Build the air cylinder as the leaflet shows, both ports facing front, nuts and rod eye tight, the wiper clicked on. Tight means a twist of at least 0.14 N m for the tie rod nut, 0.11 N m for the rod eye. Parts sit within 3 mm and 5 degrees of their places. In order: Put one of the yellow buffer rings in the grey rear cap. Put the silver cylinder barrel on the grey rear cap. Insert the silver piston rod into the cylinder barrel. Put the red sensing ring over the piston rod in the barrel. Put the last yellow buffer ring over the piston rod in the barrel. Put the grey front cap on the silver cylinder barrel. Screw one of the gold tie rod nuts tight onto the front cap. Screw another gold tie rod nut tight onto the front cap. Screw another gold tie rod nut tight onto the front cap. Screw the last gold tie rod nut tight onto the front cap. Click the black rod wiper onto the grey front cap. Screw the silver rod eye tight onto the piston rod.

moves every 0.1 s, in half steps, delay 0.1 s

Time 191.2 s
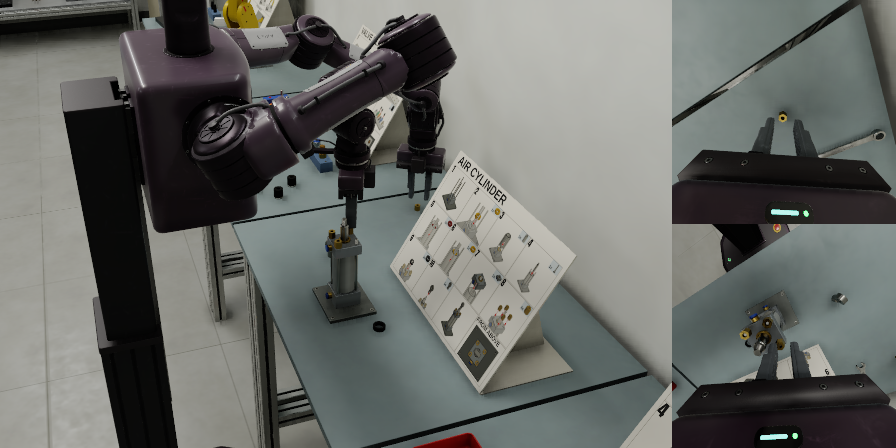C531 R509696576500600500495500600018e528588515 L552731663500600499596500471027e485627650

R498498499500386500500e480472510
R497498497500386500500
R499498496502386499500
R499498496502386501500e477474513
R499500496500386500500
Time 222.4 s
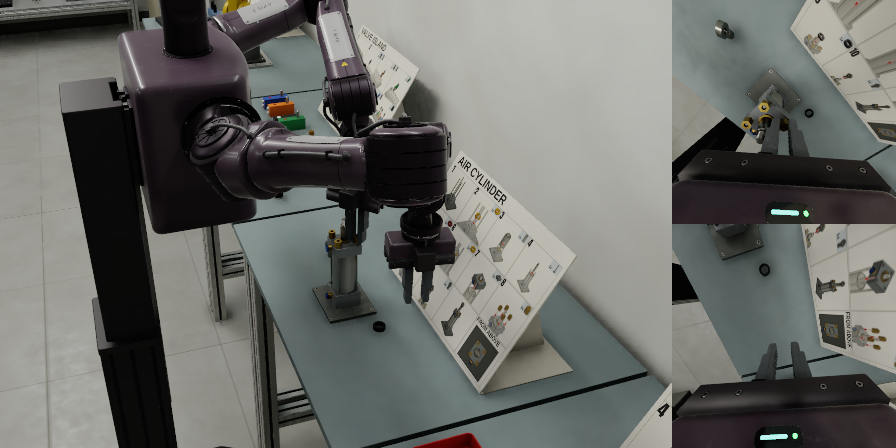C531 R535699517499600500599501515019e520600452 L511699566499600500583500445012e493598630

L498500501499610498500
L498500501500614500500
L498500501494618500500e490470493
L498500501496616499500
L498500501498614499500
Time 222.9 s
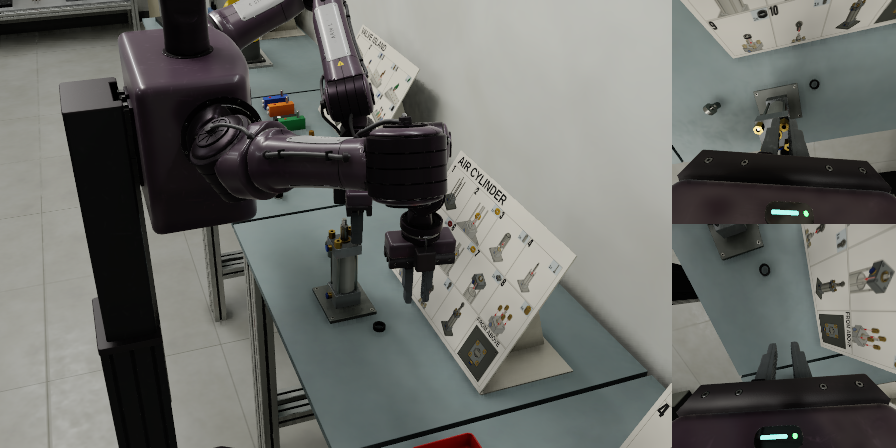C531 R535699517499600500599501515019e520600452 L511699566500600500504500400012e492590626

L498500501500612500500
L498500501500612500500e491470476
L498500501498614499500
L498500499498614499500
L498500499500614500500
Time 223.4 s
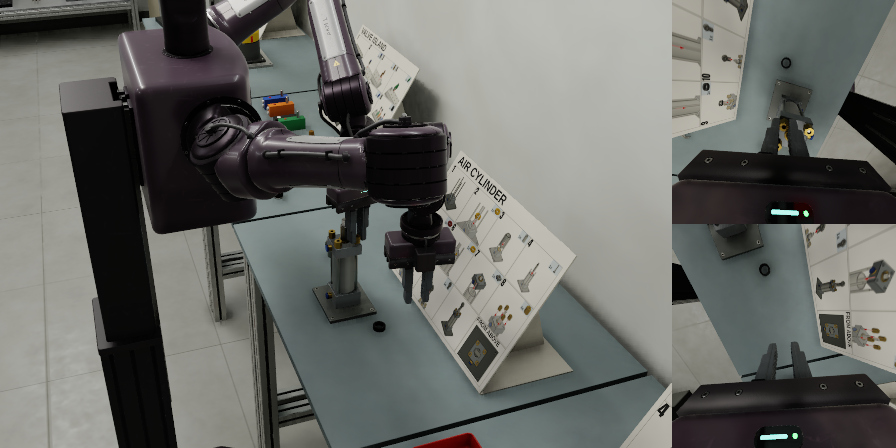C531 R535699517499600500599501515019e520600452 L511699566500600500408500460012e489582620

L498500499500614500500e488472466
L498500499498614499500
L498500501496614499500
L498500501498614499500
L498500501498614501500e485476463
